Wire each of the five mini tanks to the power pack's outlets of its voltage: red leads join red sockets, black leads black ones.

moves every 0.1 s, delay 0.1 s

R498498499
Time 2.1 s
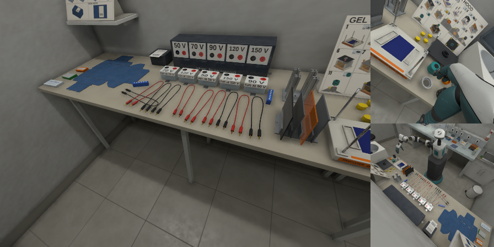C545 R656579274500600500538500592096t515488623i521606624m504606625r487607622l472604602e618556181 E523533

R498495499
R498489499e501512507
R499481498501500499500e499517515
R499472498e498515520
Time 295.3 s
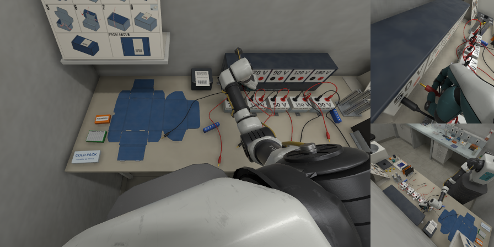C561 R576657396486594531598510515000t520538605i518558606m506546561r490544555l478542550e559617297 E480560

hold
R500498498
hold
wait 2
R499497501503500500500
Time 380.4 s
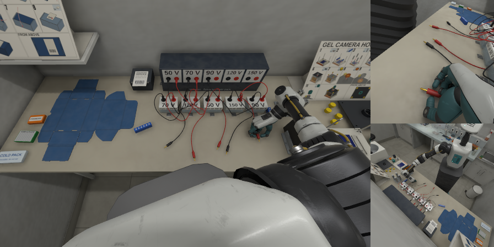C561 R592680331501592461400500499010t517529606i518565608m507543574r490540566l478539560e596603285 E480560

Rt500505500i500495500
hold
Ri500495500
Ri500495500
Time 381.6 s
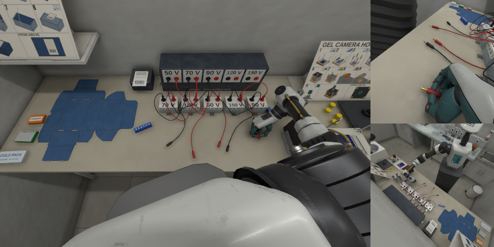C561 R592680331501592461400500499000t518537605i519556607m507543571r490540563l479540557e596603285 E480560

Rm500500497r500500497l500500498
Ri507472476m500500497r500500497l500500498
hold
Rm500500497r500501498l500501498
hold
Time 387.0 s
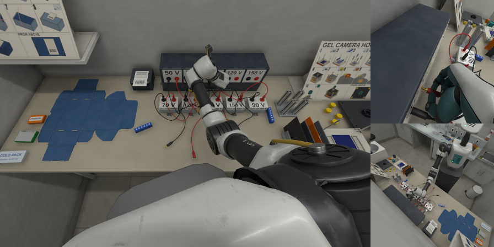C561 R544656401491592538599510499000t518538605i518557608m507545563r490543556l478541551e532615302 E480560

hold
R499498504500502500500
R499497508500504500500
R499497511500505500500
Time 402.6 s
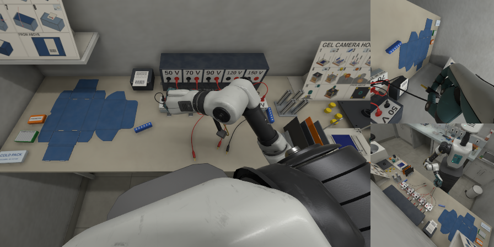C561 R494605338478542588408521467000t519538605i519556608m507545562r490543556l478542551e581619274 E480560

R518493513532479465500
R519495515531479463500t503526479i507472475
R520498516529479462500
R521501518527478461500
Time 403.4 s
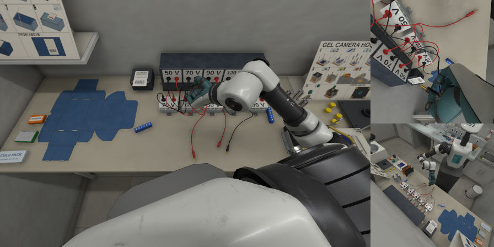C561 R509603350445509583492598483000t518538605i519557608m507545562r490543556l478542551e599600284 E480560

R536516531514475456500
R541520534510475456500
R547526537505476458500
R552531539500478461500
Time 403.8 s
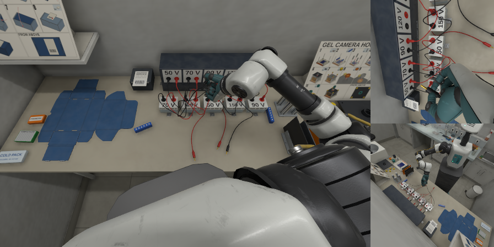C561 R524611362431535563552585511000t518538605i519557608m507545562r490543556l478542551e605590287 E480560

R554535539495482469500
R553538537491488476500
R550544533487495486500
R546548529485501493500
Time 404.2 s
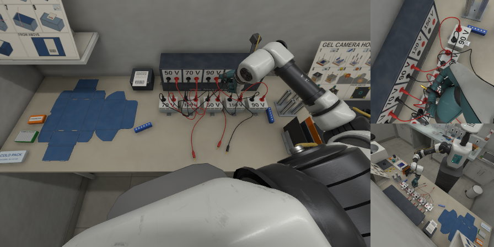C561 R544626375438564545577561519000t518538605i519557608m507545562r490543556l478542551e603591289 E480560

R536548522485507500500
R525542516488510504500
R512527508493508504500
R504511502497504502500
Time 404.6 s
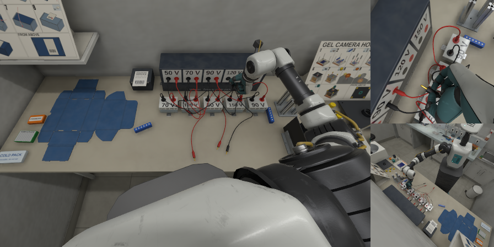C561 R557642383440571537578563504000t518538605i519557608m507545562r490543556l478542551e597597291 E480560

Rt503523483i506474478r500500499
Rt502520487i505477482m500500498r500501498l500500499
Rt502516490i505480485m500501498l500501498
Rt501512493i503484489l500500499
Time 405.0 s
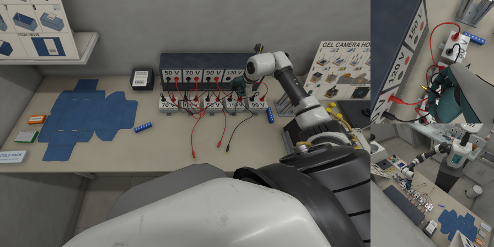C561 R558645384440571537577564500000t518537605i519556608m507545562r490543555l478542550e596598291 E480560

Rt501512493m500500501l501500500
hold
Rr500500501l501499501
hold
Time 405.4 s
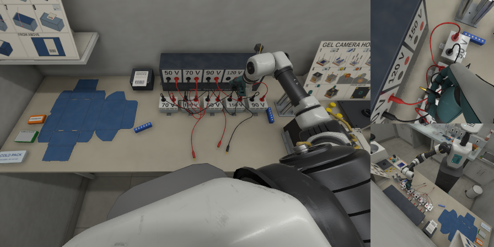C561 R558645383440571537577564500000t518536606i519556608m507546561r490544554l478543549e596598291 E480560

hold
hold
R499506508500498500500
R499515517501496500500
R499522526501493500500
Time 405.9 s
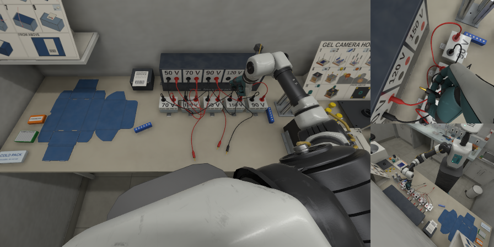C561 R558648386439571536576565502000t518536606i519556608m507546562r490544555l478542550e593600293 E480560

R499523529502491499500t501515492i503483488m500499501l500500501
R498519527502493499500t502518490i504481485
R498513520t503522485i505478483
R499505511t504525483i506476481
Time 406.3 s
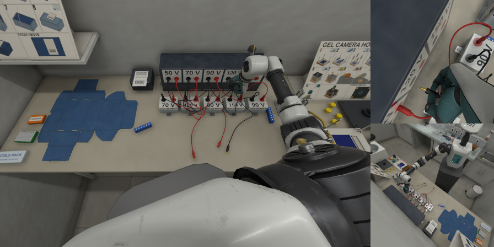C561 R558655396437571532576564509000t518536606i519556608m507545563r490544555l478542551e584603299 E480560

R500500504500500500500t503522486i505478484m500501499
R500498500t502518489i504482487r500500499l500501499
Rt502516491i504484489
Rl501500500
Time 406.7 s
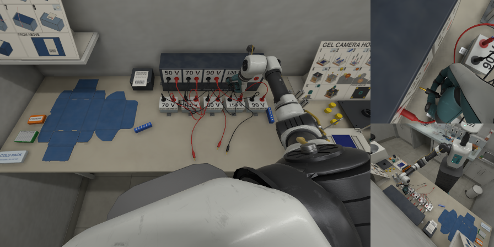C561 R558656397436571531576564509000t518536606i519556609m507546562r490544555l477542550e583603300 E480560

Rr500500501
hold
R500497499
hold
hold
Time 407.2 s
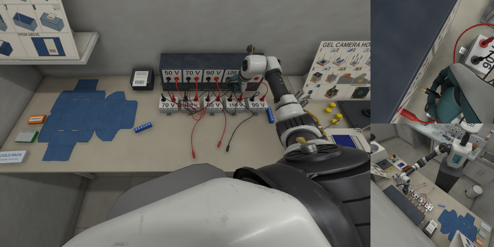C561 R558656397437571532576564509000t518536606i518555609m507546562r490544556l478542551e583603300 E480560

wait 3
R500499500499504500500
R500499502499507500500
R500499503499507500500
R499498504
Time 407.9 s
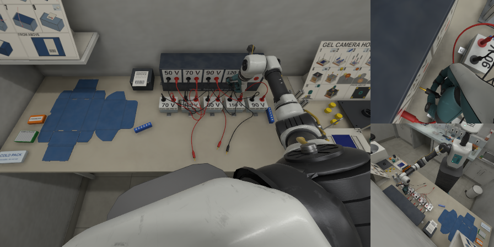C561 R558656398438571534576564506000t518536606i518555609m507546562r490544556l478542551e582603301 E480560

R499498505
R499498505
hold
hold
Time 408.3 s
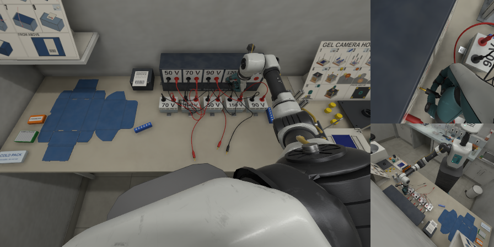C561 R558656400439571535576564503000t518536606i518555609m507546562r490544556l478542551e581603302 E480560

hold
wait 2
R500498504499502500500
R500497508497503500500
R500497511496504500500t502518490i504482488m500499501
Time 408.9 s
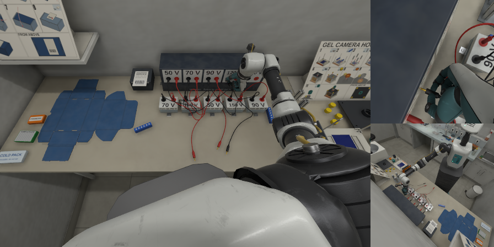C561 R559656401439571535576564502000t518536606i518555609m507546562r490544556l478542551e580603303 E480560

R500497511496504500500t503521487i505480485
R500497511495507499500t504523484i505477482
R500498510494508499500t506526482i506475479
R501499509500501500500t508528479i507473475
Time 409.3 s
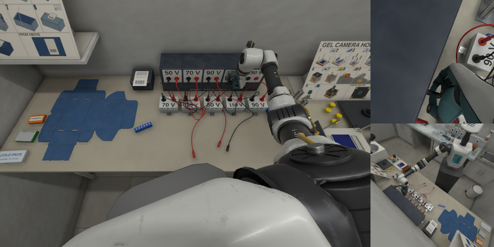C561 R559656405442573535576564492000t514536606i519556609m507545563r490544556l478542551e575600311 E480560

R501499507506493500500t508530476i507471472
R501500507503497500500i508471472
R500500507496505500500
R500500507496505500500
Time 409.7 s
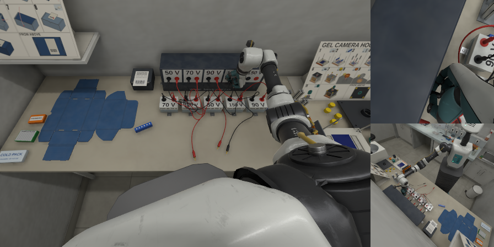C561 R559655406441573535576564495000t514537606i518556609m507545563r490544556l478542551e574600312 E480560

R500500507501499499500
R501500506
hold
hold
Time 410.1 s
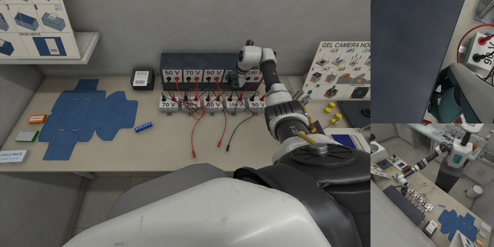C561 R559655406442573535577564493000t513538605i518556609m507545563r490544556l478542551e575600312 E480560

R501501502504496500500t507523484i506475481
R501501498507493500500t502509496i502490495
R501501497506493500500t500499500i500501500
R501499497t499497500i499504500
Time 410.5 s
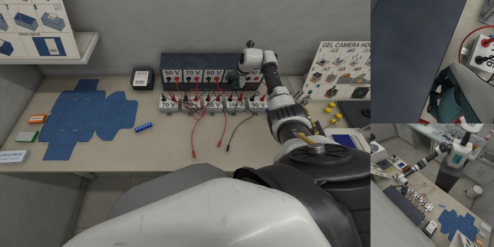C561 R559655405440572536577564501000t514536606i518556610m507545563r490544556l478542551e577601308 E480560

R504491494t499496500i499506500
R509482488t501493501i499509499m500499505r500498503l500498504
R512471479t503494500i499505499m500499506r500499503l500499503
R511469472t504499500i500502499m500500506r500499505l501498505
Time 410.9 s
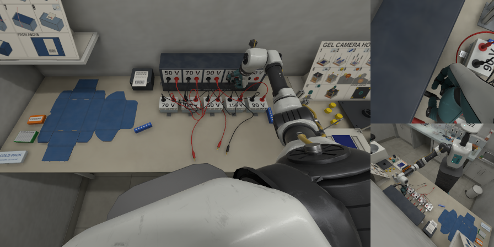C561 R562651400439571535577564502011t514529607i517564609m507544567r490542558l478540553e583600303 E480560

R506477477m499500506r500499503l501499503
Rm499500505r500497504
Rm500500504r500499505l500500502
hold
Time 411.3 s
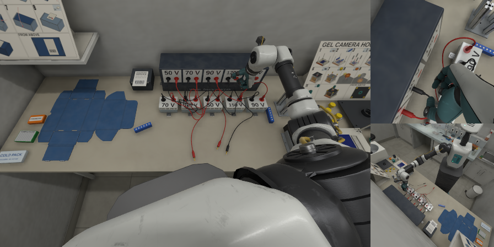C561 R563645395439571535577564503009t517530607i518564608m506544573r490540563l479539557e589599299 E480560

Rm500500501r500500502l500500502
Rr500500501l500500502
R499496497501500500500t500499500i500501500
R494484490504500498500l501500501
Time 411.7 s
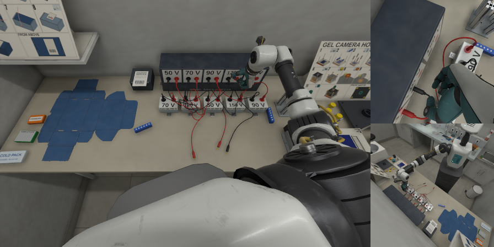C561 R563645395439571535577564503009t517530607i518564608m506544574r490540566l478539559e589598299 E480560

R486472480506503498500
R472472466504514504500
R461482455500527513500
R457495450494538519500
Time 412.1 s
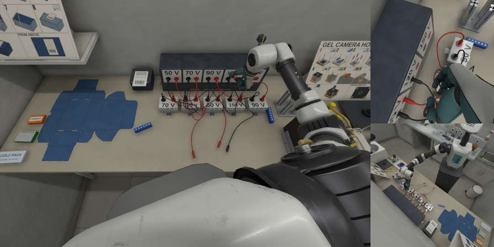C561 R557637387442568545576566498010t517529607i518565608m506544574r490540566l479539559e595597294 E480560

R458504449490543523500
R461511450486545524500
R464515451483546523500
R466516452480546521500
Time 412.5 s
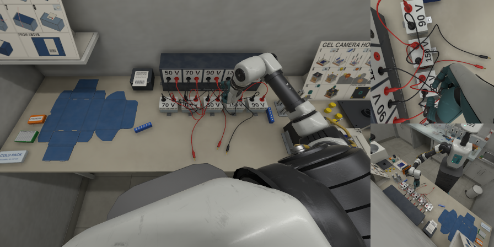C561 R543639370455560566541579456010t517529607i518565608m506544574r490540566l479539559e596601288 E480560

R468517453478545520500
R469518453477545518500
R470518453475545516500
R471518455473544513500
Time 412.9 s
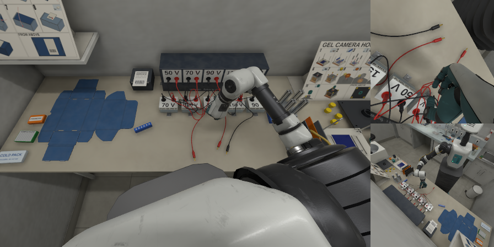C561 R531647350483573566480563425010t517529607i518565608m506544574r490540566l479539559e588612281 E480560

R472518456470543511500
R473519458468543508500
R473519460467542506500
R473519462465540503500
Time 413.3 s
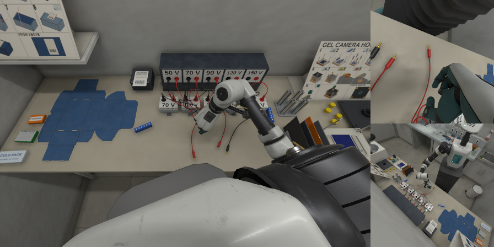C561 R522655333502593536433528432010t517529607i518565608m506544574r490540566l479539559e579620276 E480560

R475521464463538501500
R477524467462536498500
R479527471461534495500
R483529478463528494500
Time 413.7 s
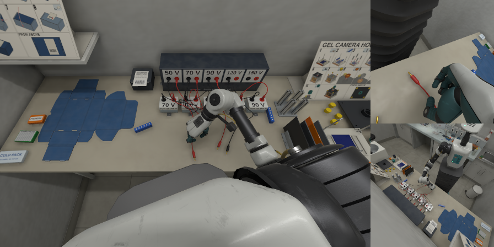C561 R514663320509599492409505459010t517529607i518565608m506544574r490540566l479539559e571624273 E480560

R488530486468522494500
R493522493479513497500
hold
R499501499
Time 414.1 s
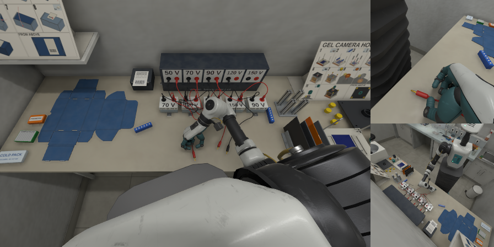C561 R510673314508588454401500483010t517529607i518565608m506544574r490540566l479539559e562627273 E480560

hold
hold
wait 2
R499499501
R499500501
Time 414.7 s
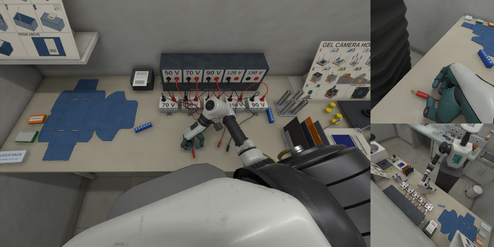C561 R510673314507588454401500483010t517529607i518565608m506544574r490540566l479539559e562627274 E480560

hold
hold
hold
R501504491
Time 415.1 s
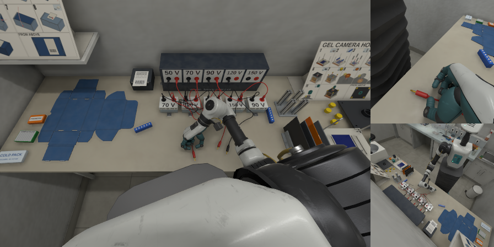C561 R510673314508589454401500483010t517529607i518565608m506544574r490540566l479539559e562627274 E480560

R502510484500500499500
R503515482
R501515488
R500512494
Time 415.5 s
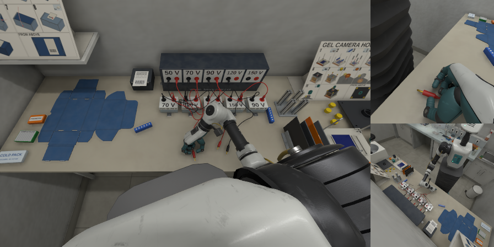C561 R511678309508588454401500483010t517529607i518565608m506544574r490540566l479539559e563628270 E480560

R500509497
hold
R499501500
Rt500499500
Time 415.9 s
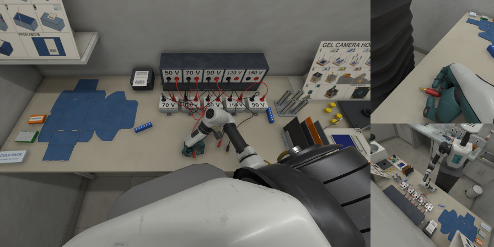C561 R511680308508588454401500483010t517529606i518565608m506544574r490540566l479539559e563628269 E480560

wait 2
Rt500505500i500495500
hold
Ri500495500
Ri501495500
Ri501495500
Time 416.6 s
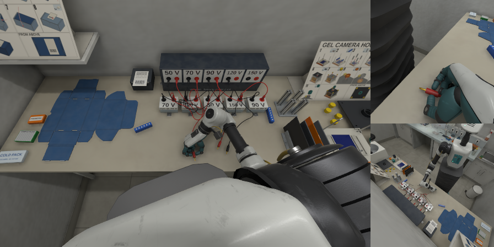C561 R511680308508588454401500483004t518533606i518561608m506544574r490540566l479539559e563628269 E480560

Rt500498500i501495500
Rt500504498i500495497
Rt502517491i503484490m500500498r500500497l500500498
Rt504528482i506477481m500500497
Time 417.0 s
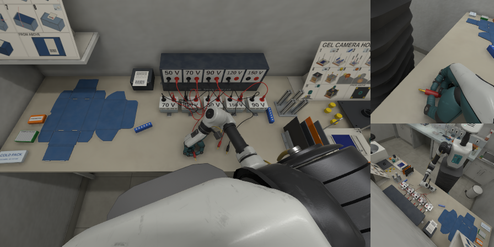C561 R511680308508588454401500483001t518534605i519556607m506544574r490540566l479539559e563628269 E480560

Rt503525484i505478483m500500497r500500497l501500497
Rm500500497r500500497
Rt504526481i506476480m500500497r500500497l501500498
Rt505528478i507474477m500500497r500500497l500500498
